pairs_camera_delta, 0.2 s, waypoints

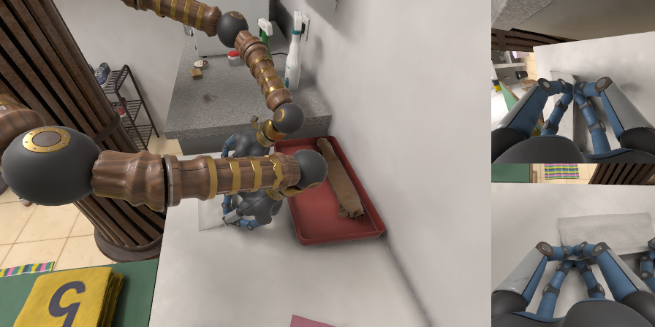R -43 147 649, -60 48 64, 56 -32 76, 5, tips 0 -11 176, 11 -2 176, -1 13 176, -10 3 175. L -61 7 780, -62 44 65, 57 -32 76, 3, tips 0 13 175, 10 -1 173, 0 -10 173, -10 2 174. Base. Camera 1419, -5 -68 -74

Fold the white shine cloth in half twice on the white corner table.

R: position x=+4 y=+2 z=+1 rotation rx=-0.4 ry=-0.2 rz=+0.4 grip=-5 thumb thumb_x=+0 thumb_y=+14 thumb_z=-10 index index_x=-23 index_y=+2 index_z=-16 middle middle_x=+1 middle_y=-23 middle_z=-15 ring ring_x=+20 ring_y=-2 ring_z=-14 | L: position x=+1 y=+1 z=+3 rotation rx=+0.1 ry=-0.1 rz=+0.7 grip=-3 thumb thumb_x=+0 thumb_y=-12 thumb_z=-8 index index_x=-17 index_y=+1 index_z=-12 middle middle_x=+0 middle_y=+17 middle_z=-12 ring ring_x=+18 ring_y=-2 ring_z=-12 | base forward=+0 left=+0 turn_left=+0.0
